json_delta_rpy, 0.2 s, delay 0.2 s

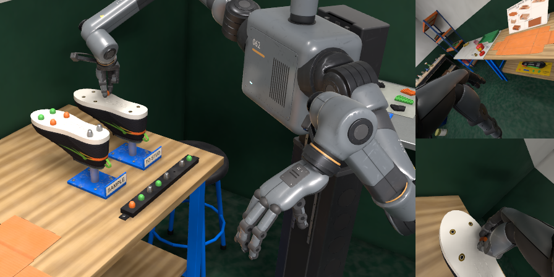R 382 -554 195, 1 0 -100, -47 -88 0, 9, tips 17 33 123, 24 58 124, 6 59 124, -13 41 59. L 413 472 382, 0 0 -100, -100 0 0, 96, tips 17 13 122, 29 -106 123, 6 -107 125, -18 -107 121. Base. Camera 880 1077 978, -42 -77 -49, -89 45 5

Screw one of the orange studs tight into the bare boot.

{"right": {"position": {"x": -1.2, "y": 0.4, "z": -0.1}, "rotation": {"roll": 0.3, "pitch": -0.2, "yaw": -25.5}, "grip": 0.00, "ring": {"ring_x": -0.1, "ring_y": 0.9, "ring_z": -1.6}}}
